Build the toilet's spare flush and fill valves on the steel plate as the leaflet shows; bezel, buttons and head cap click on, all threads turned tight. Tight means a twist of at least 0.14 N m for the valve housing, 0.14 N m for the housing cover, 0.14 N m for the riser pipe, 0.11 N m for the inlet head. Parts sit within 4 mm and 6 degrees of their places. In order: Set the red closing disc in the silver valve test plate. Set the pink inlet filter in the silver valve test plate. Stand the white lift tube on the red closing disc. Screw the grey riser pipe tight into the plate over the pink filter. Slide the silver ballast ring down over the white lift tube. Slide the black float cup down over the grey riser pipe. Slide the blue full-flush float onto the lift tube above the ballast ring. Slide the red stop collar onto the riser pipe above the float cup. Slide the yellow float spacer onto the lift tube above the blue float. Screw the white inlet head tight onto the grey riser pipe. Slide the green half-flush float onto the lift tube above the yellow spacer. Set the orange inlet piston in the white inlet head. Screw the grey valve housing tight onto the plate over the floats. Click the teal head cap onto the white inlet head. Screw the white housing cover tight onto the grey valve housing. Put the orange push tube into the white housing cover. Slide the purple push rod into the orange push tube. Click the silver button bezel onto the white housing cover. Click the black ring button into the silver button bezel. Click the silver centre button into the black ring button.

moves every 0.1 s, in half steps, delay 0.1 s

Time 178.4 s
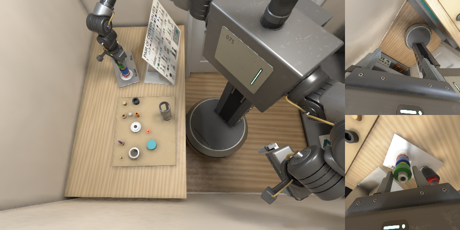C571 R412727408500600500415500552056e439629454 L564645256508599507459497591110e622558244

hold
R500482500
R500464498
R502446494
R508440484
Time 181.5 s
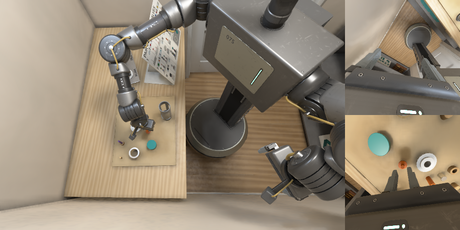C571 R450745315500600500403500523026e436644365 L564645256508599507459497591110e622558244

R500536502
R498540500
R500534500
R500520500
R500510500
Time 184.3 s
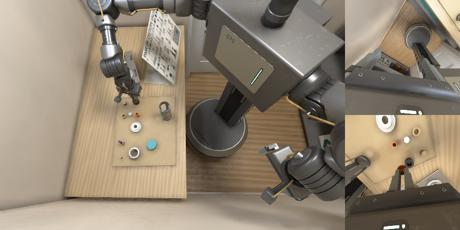C571 R434726357500600500403500523011e426629411 L564645256508599507459497591110e621557244

R463458597
R463460597
R463462597
R463462597
R461464599
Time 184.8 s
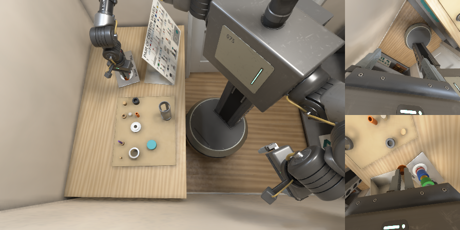C571 R424715383500600499403500523011e432622438 L564645256508599507459497591110e621557244

R461468601
R461470601
R461474601
R459478603
R459486603
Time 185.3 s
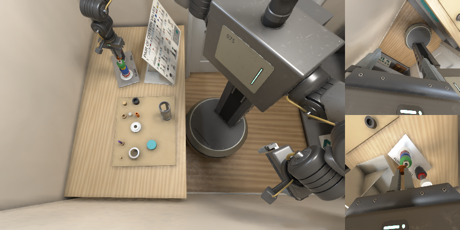C571 R414707410500600499403501523011e443623460 L564645256508599507459497591110e621557244

R461496601
R465516590
R471532576
R481536546
R490532518
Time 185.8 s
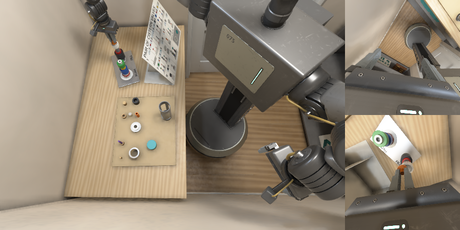C571 R405708434501600499403501523011e450627469 L564645256508599507459497591110e621557244

R496518502
hold
R500500500
hold
hold
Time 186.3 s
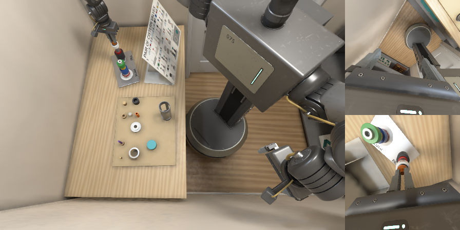C571 R403713436500600500403500523011e450628469 L564645256508599507459497591110e621557244

R500504500
R500510500
R500516500
R500518502500500500513
R500512500
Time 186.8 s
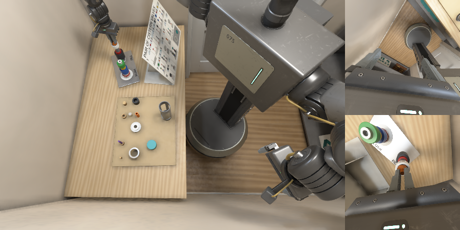C571 R403715437500600500403500523011e450628469 L564645256508599507459497591110e621557244

R500506500
hold
hold
R500498500
hold
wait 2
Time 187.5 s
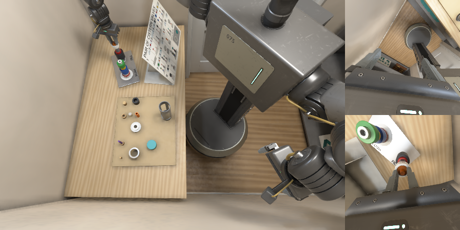C571 R403716437500600500403500523024e450628469 L564645256508599507459497591110e621557244

R500486498
R502472492
R504468466
R507470436500496500540
R513478408500484500540
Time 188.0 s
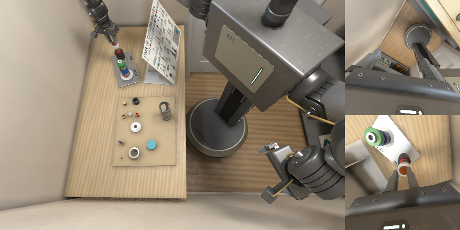C571 R404711432500600500403500523024e450627469 L564645256508599507459497591110e621557244

R521486396500472500540
R528492390500462500540e463480445
R534496390500456500528e461472439
R540496393500452500500e463472437
R545498397500448500500
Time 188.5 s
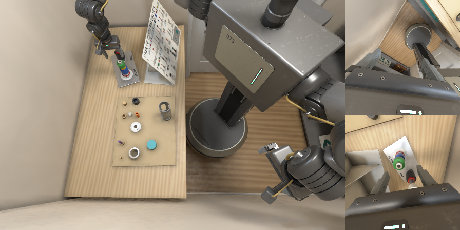C571 R410708405499600500400499492074e441623456 L564645256508599507459497591110e621557244

R551500397500444498500
R555502401500442498500
R561504403498440500500
R565506405498438500500e473488418
R569506411500440500500
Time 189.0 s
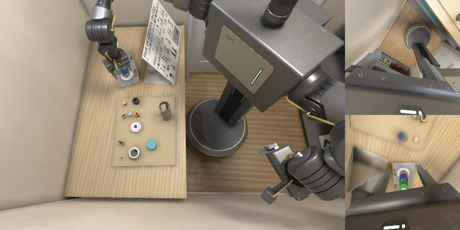C571 R425709378499600500418499443074e432619437 L564645256508599507459497591110e621558244

R575506413500440498500
R579506417500440498500
R583506421500442500500
R587508425498446500500e495496396
R589510429498450498500
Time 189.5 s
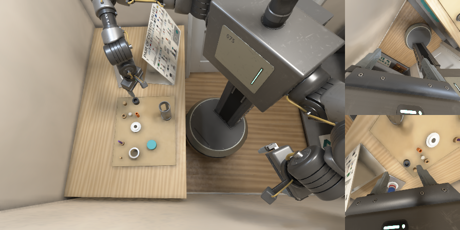C571 R445711357499600500458500409074e427618411 L564645256508599507459497591110e621557244

R593510435500454498500
R595510441500460500500
R593510449500468500500
R585510459500478500500
R562510473500488500500e521506428
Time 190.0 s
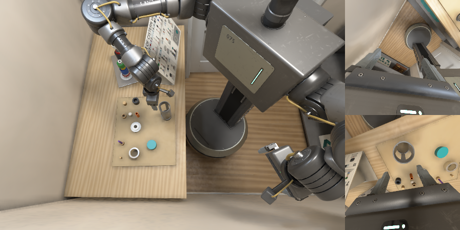C571 R469713341499600500494500400074e430619382 L564645256508599507459497591110e621557244

R540508485e515500454
R518504494e506500480
hold
hold
hold
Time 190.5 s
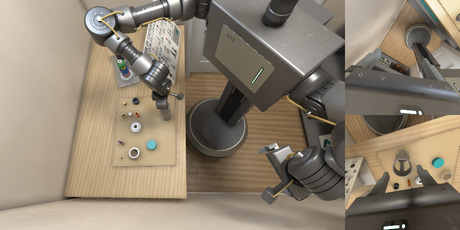C571 R477715338499600500497500400074e433620371 L564645256508599507459497591110e621557243

hold
R498512500 Le506510508
R498526502
R498538504
R498542502
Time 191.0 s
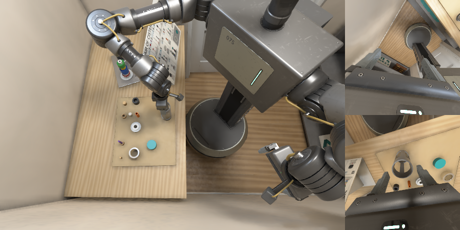C571 R476718338499600500497500400074e433623371 L564645256508599507459497591110e622558244

R500540502
R500524500
R502510498
hold
R500500500
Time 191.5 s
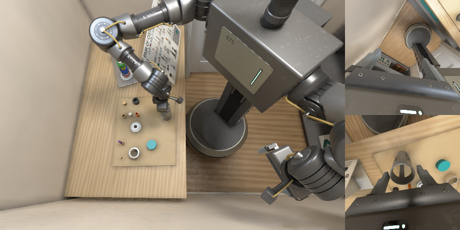C571 R476725338499600500497500400074e433630371 L564645256508599507459497591110e622558244

R500500502498500500474
hold
R500500500
hold
hold
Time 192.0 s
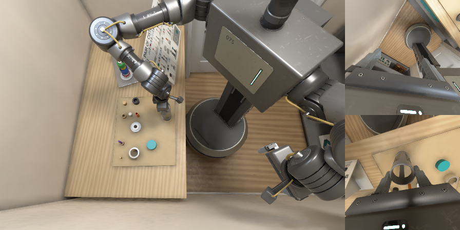C571 R476725338499600499497499400059e433630371 L564645256508599507459497591110e622558244

R500500500
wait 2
R498484504
R492466510500498500500
R474448530500490500500
R455440549502482500500
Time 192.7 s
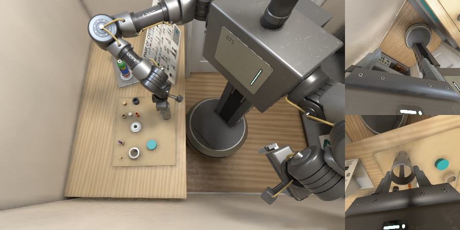C571 R475722339500600499498499400059e432627373 L564645256508599507459497591110e622558244

R443436563502470498500
R437440569500458498500e486442614
R435444571500450500500e494432618
R435446571500444500500e504438620
R437448571502438500500
